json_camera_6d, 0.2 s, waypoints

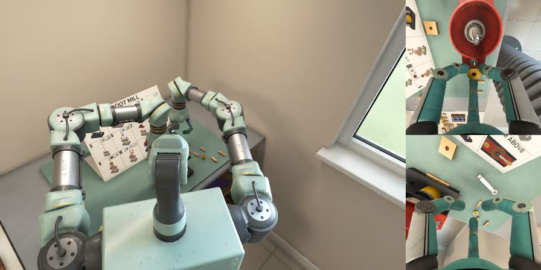R -111 -12 1239, -6 74 67, 69 -45 57, 34, tips 0 -25 133, 21 12 133, -22 13 133. L -170 91 1068, -6 74 66, 98 19 -12, 21, tips 0 18 146, 15 -9 146, -17 -10 146. Base. Camera 986, 6 -74 -67
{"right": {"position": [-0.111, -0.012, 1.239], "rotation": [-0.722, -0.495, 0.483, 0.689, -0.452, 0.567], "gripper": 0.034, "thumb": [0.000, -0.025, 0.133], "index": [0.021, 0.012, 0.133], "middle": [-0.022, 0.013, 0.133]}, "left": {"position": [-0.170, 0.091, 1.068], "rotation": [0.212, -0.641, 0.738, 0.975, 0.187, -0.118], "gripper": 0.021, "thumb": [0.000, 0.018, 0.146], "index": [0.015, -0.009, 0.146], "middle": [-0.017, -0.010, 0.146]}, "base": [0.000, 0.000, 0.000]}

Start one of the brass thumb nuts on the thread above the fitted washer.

{"right": {"position": [-0.111, -0.012, 1.240], "rotation": [-0.722, -0.494, 0.484, 0.689, -0.453, 0.566], "gripper": 0.034, "thumb": [0.000, -0.025, 0.133], "index": [0.022, 0.013, 0.133], "middle": [-0.022, 0.012, 0.133]}, "left": {"position": [-0.170, 0.103, 1.078], "rotation": [0.212, -0.640, 0.738, 0.975, 0.187, -0.117], "gripper": 0.007, "thumb": [0.000, 0.010, 0.143], "index": [0.009, -0.003, 0.143], "middle": [-0.009, -0.003, 0.142]}, "base": [0.000, 0.000, 0.000]}
